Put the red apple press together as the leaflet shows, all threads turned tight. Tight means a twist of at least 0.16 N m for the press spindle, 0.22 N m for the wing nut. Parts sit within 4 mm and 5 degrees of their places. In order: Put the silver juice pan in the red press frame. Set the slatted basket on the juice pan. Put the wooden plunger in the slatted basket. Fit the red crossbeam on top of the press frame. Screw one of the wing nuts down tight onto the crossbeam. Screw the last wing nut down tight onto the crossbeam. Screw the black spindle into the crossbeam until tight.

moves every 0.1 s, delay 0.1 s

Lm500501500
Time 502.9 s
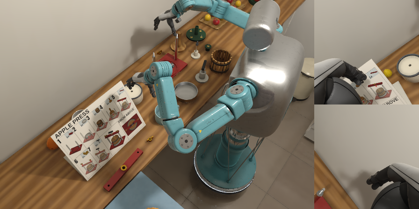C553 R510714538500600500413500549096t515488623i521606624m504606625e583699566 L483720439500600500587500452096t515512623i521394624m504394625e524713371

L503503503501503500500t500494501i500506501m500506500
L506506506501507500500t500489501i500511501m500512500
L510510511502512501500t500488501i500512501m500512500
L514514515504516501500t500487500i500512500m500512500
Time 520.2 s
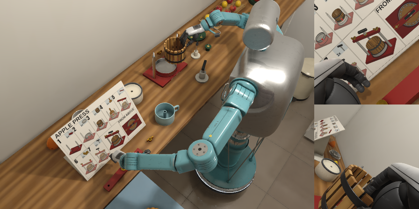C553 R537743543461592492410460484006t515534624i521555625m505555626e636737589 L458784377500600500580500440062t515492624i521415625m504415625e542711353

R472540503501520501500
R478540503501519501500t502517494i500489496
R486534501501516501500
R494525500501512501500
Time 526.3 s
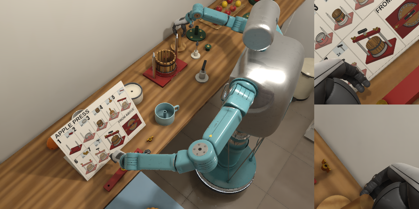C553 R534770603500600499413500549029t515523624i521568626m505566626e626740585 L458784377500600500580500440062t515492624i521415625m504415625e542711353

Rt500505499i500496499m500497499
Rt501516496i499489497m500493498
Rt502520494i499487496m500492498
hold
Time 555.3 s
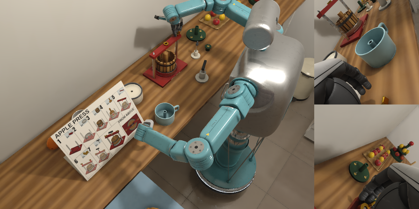C553 R527741570500600500553500585022t508527624i521563625m506565626e583689564 L489785418500600500497500400050t515486625i521421626m504421626e539711355

R501500500500498500500t508507499e502500501
hold
hold
hold
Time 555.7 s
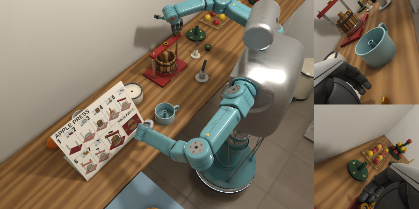C553 R527741569500600500554500584020t508528624i521560624m506565626e583688564 L489784418500600500497500400050t515486625i521421626m504421626e539711355

hold
R501499500t507505500i500501501m499498499 L500504500t500495500i500504500m500504500
R501498500t507497501i500509502m499506500 L500509500t500494500i500505500m500506500
Rt506484501i500522502m499515500e499494498 L500515500i500506500
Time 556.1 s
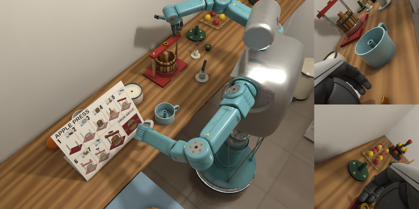C553 R527741569500600500554500584020t508528624i521560624m506565626e583688564 L489785418500600500497500400049t515485625i521421626m504422626e539711355

R501497500t506477500i500526500m499519500 L501517500t500495500i500506500m500506500
R499490500t506478499i500520499m499520499e501488495 L501518500t500496500i500506500m500506500
R500483500500499500500t503487499i500510499m499511499e501482494 L500516500t500496500i500506500m500506500
R503477501500495500500t501496500e508475497 L500512500t500496500i500506500m500506500
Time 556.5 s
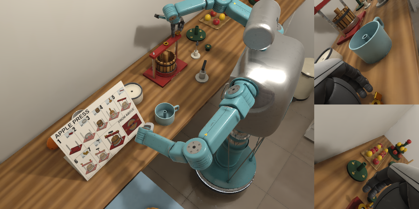C553 R527739570500600500555500584062t514508624i521586626m504584626e584685563 L489792418500600500497500400035t515479625i521429626m504429626e537714357

R508475503500491500500e514472502 L500507500t500495500i500506500m500506500
R511480505500487500500e520473507 L500504500t500495500i500506500m500506500
R513486506500483500500e524477512 Lt500495500i500506500m500506500
R514491506500481500500e526483516 Lt499495500i500507500m500506500
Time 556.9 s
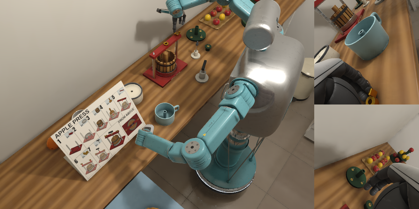C553 R530729571500600501544500590071t515504624i521589625m504589625e589674563 L489796418500600500497500400022t516474625i521436626m504437626e537716357

R515493507500481500500e527488518 Lt499495500i500507500m500506500
R516494507499482500500e528491518 Lt500500499i500502499m500506499
R517496508499482500500e529493518 Lt501497499i500504499m500502499
R517497508500482500500 Lt501489497i499506497m500502498
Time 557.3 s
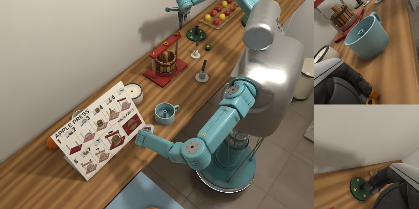C553 R536726574500600500518500598071t515504624i521589625m504589625e600669571 L489796418500600500497500400014t515472625i521442626m504443626e537716358

R518497508500482500500 Lt501482496i499510497m500503498
R518498507500481499500 Lt502480494i499512496m500505498
R517498507500481499500
R517497507500482500500 Li499513495m501506497
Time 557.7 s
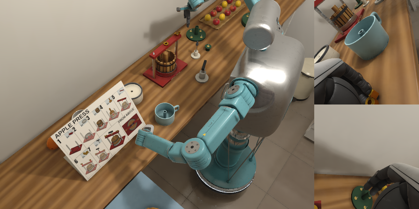C553 R543725577500600500491500600071t515504624i521589625m504589625e613668579 L489796418500600500497500400012t515469624i521442626m504443626e537716358

R517497508500482500500
R518497508500482500500 Lm501507497
R517498508500482500500
R517498508500482500500
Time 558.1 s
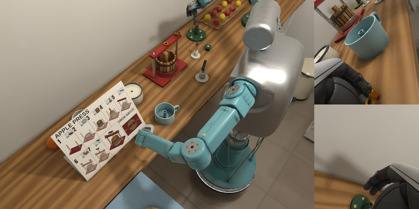C553 R550724581500600501464500593071t515504624i521589625m504589625e627670586 L489796418500600500497500400011t515469624i522443626m504443625e537716358

R517498507499481500500
R517498507499481500500
R518497508500482499500
R518497508500482499500
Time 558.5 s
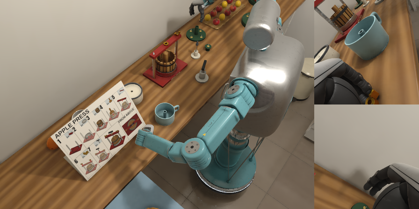C553 R558723584500600500440500580071t515504624i521589625m504589625e642677590 L489796418500600500497500400011t515469624i522443626m504443626e537716358

R517498508500482500500
R517498508500482500500
R516498507500483500500
R512498505500486500500
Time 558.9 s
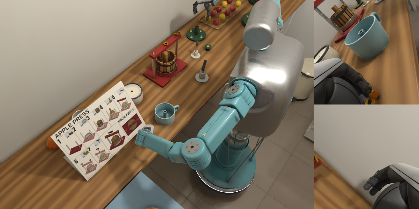C553 R565722587500600500421500562071t515504624i521589625m504589625e654685592 L489796418500600500497500400011t515469624i522443626m504443626e537716358

R508499504500490500500
R504500502 L500500500
R502500501
hold
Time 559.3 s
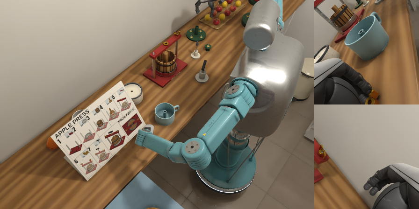C553 R569721589500600500413500549071t515504624i521589625m504589625e660689592 L489796418500600500497500400011t515469624i522443626m504443626e537716358

hold
hold
L500490500
L499479501
L497472504500494500500
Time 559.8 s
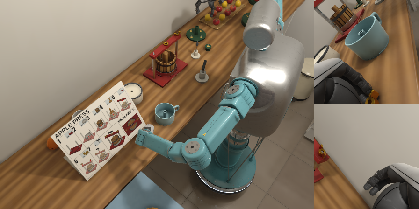C553 R569721589500600500413500549071t515504624i521589625m504589625e660689592 L489794418500600500497500400011t515469624i522443626m504443626e537715357

L496471506500488500500
L493472508500484500500
L492475509500482500500
L492476511500480500500
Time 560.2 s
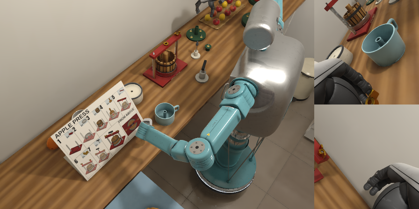C553 R569721589500600500413500549071t515504624i521589625m504589625e660689592 L487782420500600500512500401011t515469624i522443626m504443626e540710355

L491476511500480500500
L490477512500480500500
L490478513501480500500
L490478514501481500500
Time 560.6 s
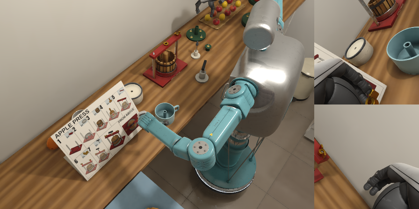C553 R569721589500600500413500549071t515504624i521589625m504589625e660689592 L483772425500600500539500408011t515469624i522443626m504443626e541708354

L489478514500481500500
L488479514500480499500
L488480514500480500500
L489480514500480500500
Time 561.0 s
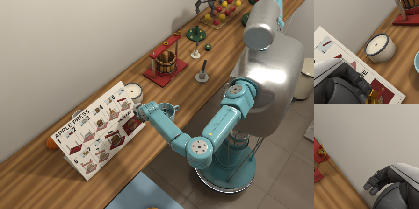C553 R569721589500600500413500549071t515504624i521589625m504589625e660689592 L479763431500600500563500423011t515469624i522443626m504443626e538709356

L489479515501480500500
L488479515501480500500
L488479515500481500500
L489479514500481500500
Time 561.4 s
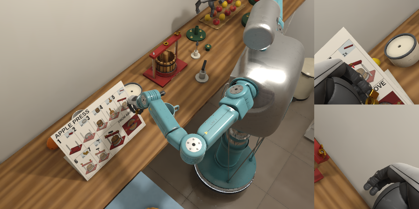C553 R569721589500600500413500549071t515504624i521589625m504589625e660689592 L473755437500600501583500444011t515469624i522443626m504443626e532711361

L489479514500480500500e481500523
L488479514500480500500
L488479515500481500500
L489480515500481500500
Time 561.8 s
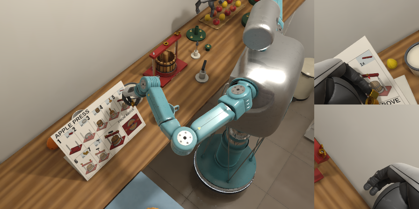C553 R569721589500600500413500549071t515504624i521589625m504589625e660690592 L468746442500600501595500470011t515469624i522443626m504443626e524712370

L489480514500481500500
L489479514499481500500
L488479515499481500500
L488480515500480501500
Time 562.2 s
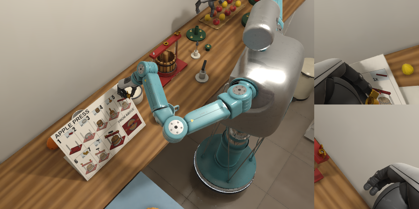C553 R569721589500600500413500549071t515504624i521589625m504589625e660689592 L463737448500600501600500498011t515469624i522443626m504443626e516711383

L489480514500481501500
L489480514500481500500
L489480514500482500500
L491484511500486500500
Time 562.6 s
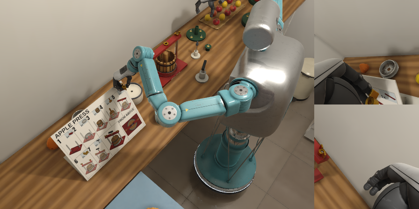C553 R569721589500600500413500549071t515504624i521589625m504589625e660689592 L458728454500600501597500526011t515469624i522443626m504443626e511707399

L494489507499490500500
L497495503
L499499501500498501500t504482495
L500500500
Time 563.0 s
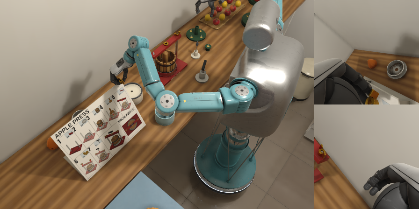C553 R569721589500600500413500549071t515504624i521589625m504589625e660689592 L455723457500600500591500541011t515469624i522443626m504443626e509704408

hold
hold
B499499496
B496496485
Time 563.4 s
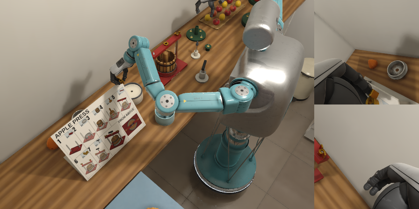C553 R569721589500600500413500549071t515504624i521589625m504589625e660689592 L455723458500600500591500542011t516469625i522443626m504444625e509704408

B491492470
B486489455
B482486443
Lt501482494 B480485435
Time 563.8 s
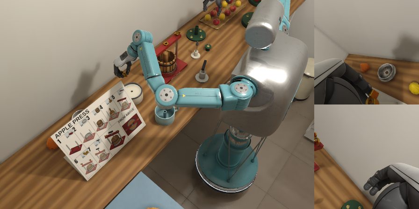C553 R584721595500600500418500557071t515504624i521589625m504589625e676689590 L460724473500600500594500534011t516469625i522443626m504444625e510704419

B479484432
B479484433
B481485438
B484487446
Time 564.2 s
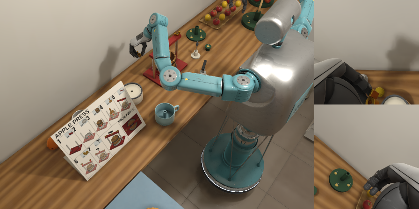C553 R624721602500600500431500572071t515504624i521589625m504589625e713690578 L478723508500600500599500514011t515469625i522443626m504443625e515704445

B487490458
B492493472
B497497488
hold
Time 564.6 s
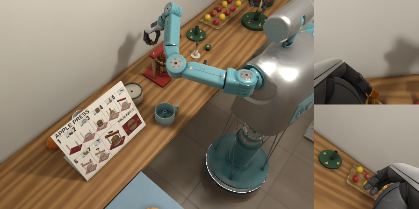C553 R651721602500600500441499581071t515504624i521589625m504589625e735690567 L493723528500600500600500500011t515469625i522443626m504443625e521704461

hold
hold
hold
hold
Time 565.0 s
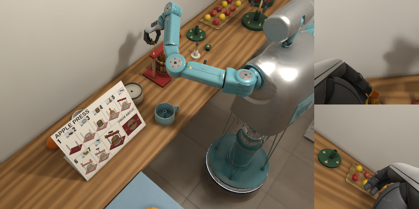C553 R650721602500600500441500581071t515504624i521589625m504589625e735689567 L493723529500600500600500500011t515469625i522443626m504443625e521704461

hold
hold
hold
L500508499
L500516498500500501500
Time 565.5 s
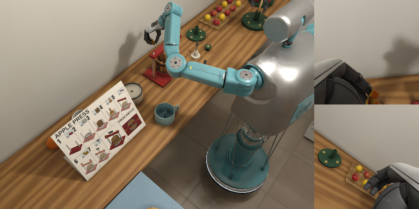C553 R651721602500600500441500581071t515504624i521589625m504589625e735689567 L493723529500600501600500500011t515469625i522443626m504443625e521704461

L500521498
L501521498
L500520498
L500518499501500501500
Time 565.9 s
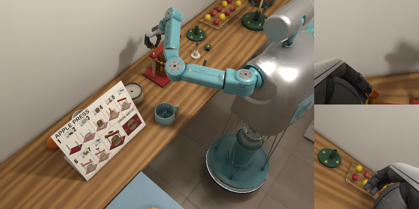C553 R651721602500600500441500581071t515504624i521589625m504589625e735689567 L493731528499600500600501500011t515469625i522443626m504443625e521708459

L500515499
L500513499
L500510500
L500508500
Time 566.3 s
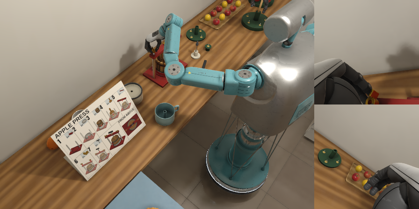C553 R651721602500600500441500581071t515504624i521589625m504589625e735689567 L493738528498600501600502500011t515469625i522443626m504443625e520712457

L500505500
hold
hold
hold
